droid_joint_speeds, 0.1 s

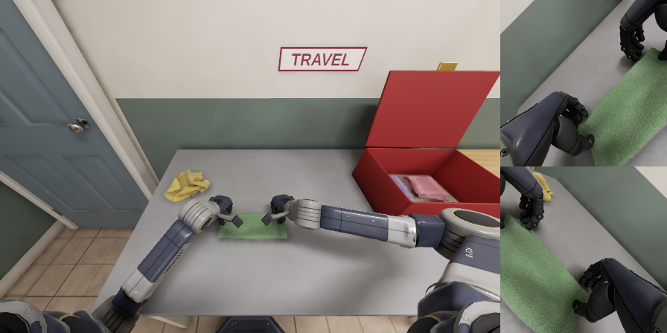R joints 47 74 -110 110 29 -59 70, 472 -106 822, 5 2 -100, 97 24 5, 33, tips 15 23 124, 21 71 126, 4 71 125, -12 72 122, -28 74 109. L joints 49 26 -78 110 11 -77 24, 469 95 821, 6 -1 -100, -97 24 -6, 34, tips 15 -22 124, 21 -72 126, 4 -71 126, -13 -72 122, -28 -74 109. Torso joints 537. Base. Head 0 42. Camera 116 0 1405, 74 0 -67, 0 -100 0

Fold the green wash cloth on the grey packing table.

[0.01, -0.01, -0.01, 0.00, -0.01, 0.00, 0.00, 0.75, 0.000, 0.000, 0.000, 0.000, 0.000, 0.000, 0.000, 0.000, 0.000, 0.000, 0.000, 0.000, 0.000, 0.000, 0.000, 0.00, 0.00, 0.00, 0.00, 0.00, 0.00, 0.00, 0.75, 0.000, 0.000, 0.000, 0.000, 0.000, 0.000, 0.000, 0.000, 0.000, 0.000, 0.000, 0.000, 0.000, 0.000, 0.000, 0.000, 0.000, 0.000, 0.00, 0.00, 0.00]
